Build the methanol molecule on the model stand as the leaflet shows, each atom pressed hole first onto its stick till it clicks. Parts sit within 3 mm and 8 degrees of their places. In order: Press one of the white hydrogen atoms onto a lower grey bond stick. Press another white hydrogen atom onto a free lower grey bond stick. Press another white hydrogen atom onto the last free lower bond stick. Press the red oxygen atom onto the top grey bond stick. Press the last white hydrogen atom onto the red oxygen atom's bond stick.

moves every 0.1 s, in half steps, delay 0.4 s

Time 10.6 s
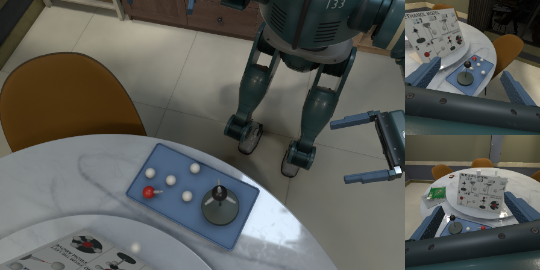C563 R468612383485522404402480510110e432656459 L554651317404528496497506600110e633700347

hold
B500498503
B502493512
B504485524
B506478536
B507472545
B508469550
B509467553
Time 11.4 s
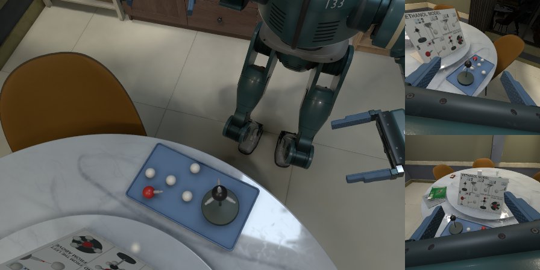C563 R467612380489522403402480507110e428656455 L556651317404528492494506600110e634700350

B509468553
B508470550
B507474544
B505479535
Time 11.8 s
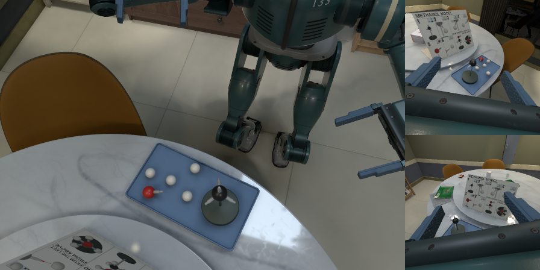C563 R464612369503522403402480493110e415656438 L560651319406528479480506598110e633700363

B503485524
B502493512
hold
hold
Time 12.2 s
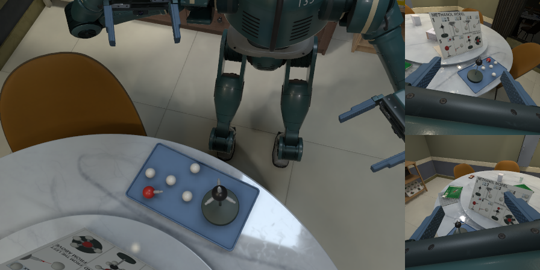C563 R462612358516522404404481480110e405656420 L564651322410528467467506594110e631700375

hold
hold
hold
hold
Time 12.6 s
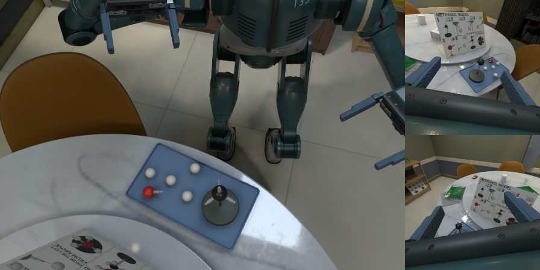C563 R463612356518522404404480478110e403656417 L566651322411528465465506593110e630700377

R500496496506494502460 L484504499504500493460
R501500491512486503460 L462510497508498484460
R501532479518480505460 L435522494510498480460
R502568471521478504460 L414534492509498482461
R501590465521480504462 L404540493508500484500e452492464
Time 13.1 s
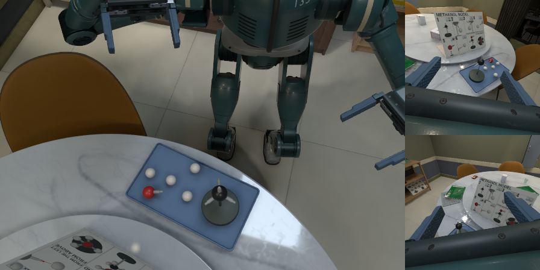C563 R462612356518523404405480478108e404656416 L565651322411529465465506593110e630699376

R501598465517484504500e505558522 L402542493507500485500e444496466
R502602468512486503500e507564522 L404544493507498485500e441498469
R503604469512488503500e511564519 L406546491506498487500
R502602471512490503500 L406546491506498487500
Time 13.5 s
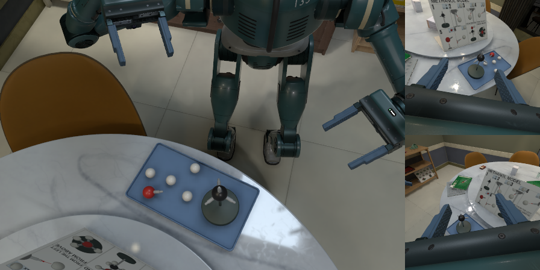C563 R463621351530536412410482462072e404662418 L550657320416543466465504593076e624695368

R504602472511488502500 L406546491506498487500
R502602471511488502500 L407548492506498487500
R504602472511490502500 L408550491508500488500
R504602472511490502500 L409554489507500485500
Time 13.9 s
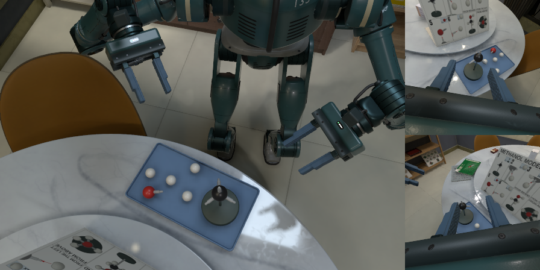C563 R463643344538546419414484451048e406676422 L529666319421553468464503593060e612694362

R504602472511490502500 L416556491508498484500e428492489
R504602472511490502500 L436546492507498485500e439492494
R503600473509490504500 L461536494506498487500
R505602474512490503500 L482520495
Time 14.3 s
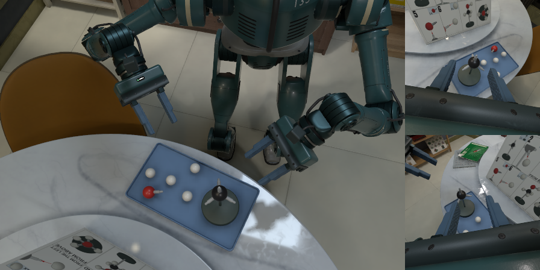C563 R464665337543552426419486443048e410686426 L510677317427562471464501593060e597692358

R505602474512490503500e523534491
R505602474512488503500
R506602476512486503500
R506600476512486503500
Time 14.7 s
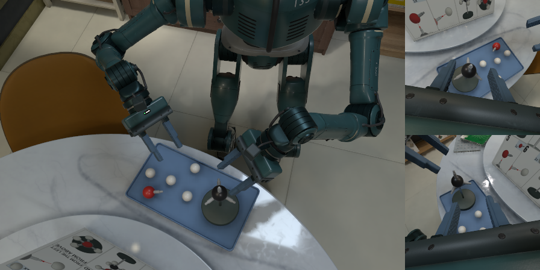C563 R465686331548558434424489436048e413693427 L498686315434571474463500593060e588691356

R509598479514486504500
R507578485514486504500
R505554492512488503500
R502526497
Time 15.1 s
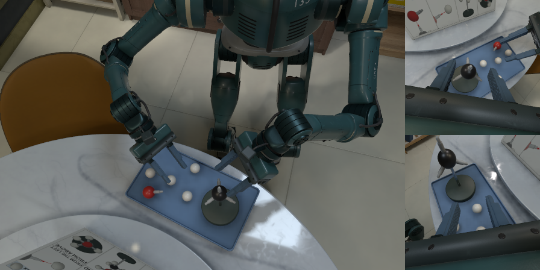C563 R466709325552565445431494428048e419699423 L497686315434570473463500593060e588691356

hold
hold
hold
R505514492500500500495 L493516496500500500479
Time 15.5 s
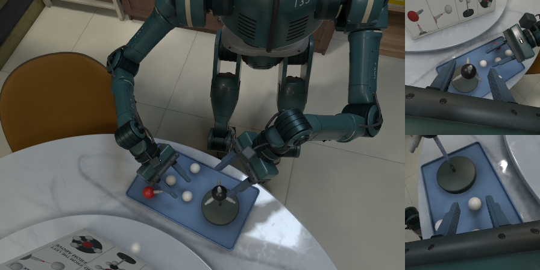C563 R467724322555571456438500422048e422701418 L497686315434570473463500593060e588691356

R513528487500500500492 L485532490500500500464
R516538486 L482542491
R514540490 L483542494
R510534492 L486534496
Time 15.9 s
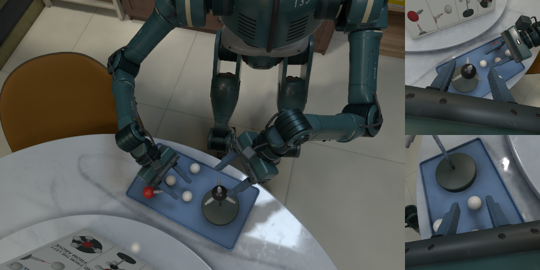C563 R467724322555571456438500422048e422702418 L497686315434570473463500593060e588691357

R506524494 L491524496
R504510498
L500502500
R500500500
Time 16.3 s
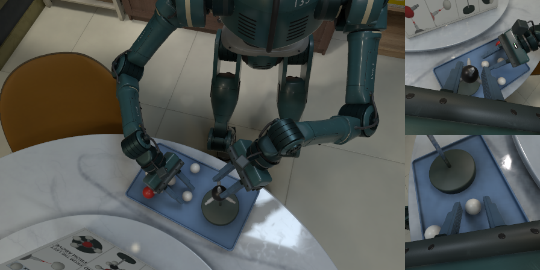C563 R470732320555571456438500422040e426705417 L494695313434571473463500593026e587694358

R500500500500500500460 L500500500500500500476
hold
hold
hold
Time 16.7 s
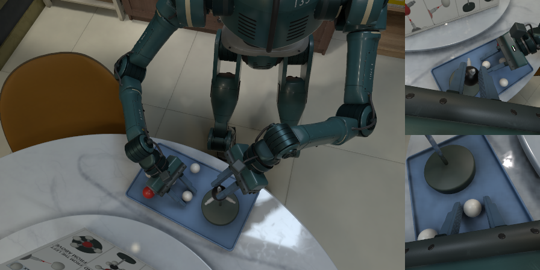C563 R471734319555571456438500422040e426705416 L493697313434570473463500593024e587694359

hold
hold
hold
hold
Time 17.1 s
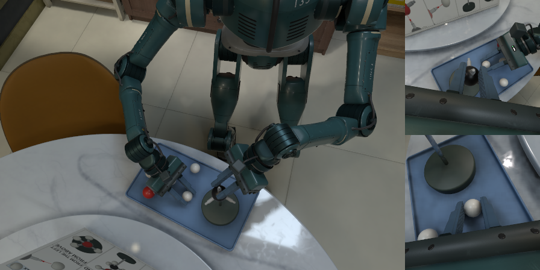C563 R471734319555571456438500422030e426705416 L493697313434570473463500593019e587694359

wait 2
R498488499
R500478500499498502500e499498497
R506472509490496505500
R514472519479492510500
R517472525472490513500
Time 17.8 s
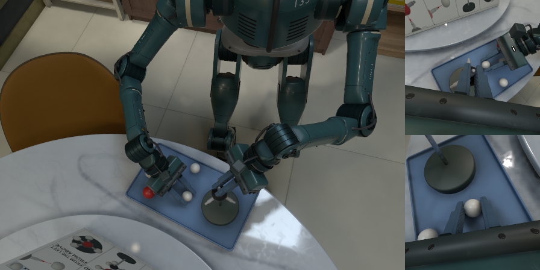C563 R471734319555571456438500422029e426705416 L493697313434570474463500593009e586694359

R521474526471488515500
R526476526469488515500
R529476526469488515500
R530476524470488514500
